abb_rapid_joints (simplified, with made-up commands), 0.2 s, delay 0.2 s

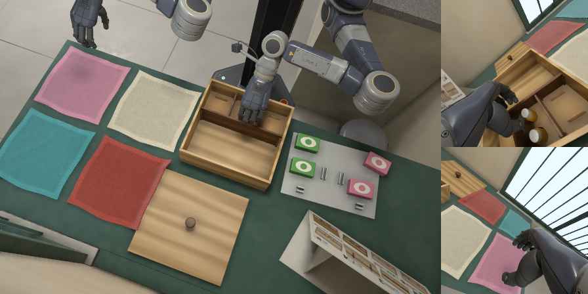R joints -7 105 75 98 -70 -103 -86, 440 -432 242, 0 0 -100, 100 0 0, 62, tips 15 8 125, 21 85 125, 4 86 125, -12 86 122, -28 89 109. L joints 28 95 -88 121 58 -92 95, 417 60 128, 0 0 -100, -100 -4 0, 36, tips 15 -23 124, 21 -71 125, 4 -77 126, -13 -72 121, -27 -74 109. Torso joints 507. Base. Camera 949 132 1130, -35 -9 -93, -40 91 7
T_ROB_R: MoveAbsJ [-7.1,105.3,74.6,97.8,-69.7,-102.8,-86.2], v10, fine, tool0;
T_ROB_R: g_MoveTo 62.3;
T_ROB_R: Set_thumb [15.1,8.2,124.6];
T_ROB_R: Set_index [20.6,85.1,125.2];
T_ROB_R: Set_middle [4.2,85.8,125.3];
T_ROB_R: Set_ring [-12.2,86.3,121.6];
T_ROB_R: Set_little [-27.7,89.1,109.3];
T_ROB_L: MoveAbsJ [28.3,95.5,-88.5,121.2,58.3,-92.0,95.2], v10, fine, tool0;
T_ROB_L: g_MoveTo 36.3;
T_ROB_L: Set_thumb [15.3,-22.7,124.0];
T_ROB_L: Set_index [21.1,-71.3,125.0];
T_ROB_L: Set_middle [4.0,-76.7,125.8];
T_ROB_L: Set_ring [-12.9,-71.9,121.5];
T_ROB_L: Set_little [-27.4,-73.7,108.9];
Set_torso [507.0];
Set_base [0.0,0.0,0.0];

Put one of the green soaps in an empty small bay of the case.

T_ROB_R: MoveAbsJ [-7.1,105.2,74.8,98.0,-69.6,-102.7,-86.3], v10, fine, tool0;
T_ROB_R: g_MoveTo 62.7;
T_ROB_R: Set_thumb [15.2,7.9,124.6];
T_ROB_R: Set_index [20.7,84.9,125.9];
T_ROB_R: Set_middle [4.2,86.0,125.3];
T_ROB_R: Set_ring [-12.2,86.1,121.6];
T_ROB_R: Set_little [-27.9,90.3,109.2];
T_ROB_L: MoveAbsJ [44.2,96.9,-83.7,127.9,62.1,-89.1,87.7], v400, fine, tool0;
T_ROB_L: g_MoveTo 47.2;
T_ROB_L: Set_thumb [15.2,-15.2,124.0];
T_ROB_L: Set_index [21.1,-78.4,125.0];
T_ROB_L: Set_middle [4.0,-78.5,125.1];
T_ROB_L: Set_ring [-12.9,-78.9,121.5];
T_ROB_L: Set_little [-27.4,-81.1,108.9];
Set_torso [508.4];
Set_base [-0.1,0.0,0.0];
